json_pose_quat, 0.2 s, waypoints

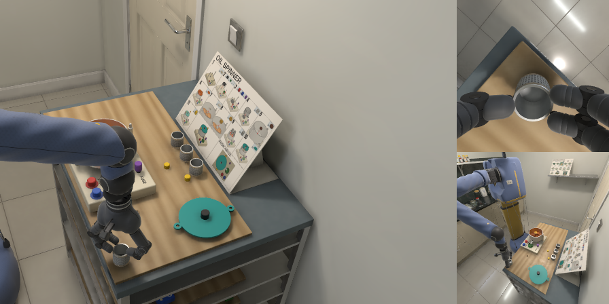R 754 -502 66, 0 -1 -100, -87 49 0, 33, tips 0 -29 159, 15 26 160, -15 26 160. Base. Camera 807 -1327 1141, 17 74 -65, 98 -14 11
{"arm": {"position": [0.754, -0.502, 0.066], "rotation": [0.004, 0.504, -0.864, 0.002], "gripper": 0.033, "thumb": [0.000, -0.029, 0.159], "index": [0.015, 0.026, 0.160], "middle": [-0.015, 0.026, 0.160]}, "base": [0.000, 0.000, 0.000]}

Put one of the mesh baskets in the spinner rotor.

{"arm": {"position": [0.751, -0.482, 0.083], "rotation": [0.004, 0.516, -0.857, 0.001], "gripper": 0.018, "thumb": [0.000, -0.027, 0.158], "index": [0.015, 0.024, 0.159], "middle": [-0.015, 0.023, 0.159]}}
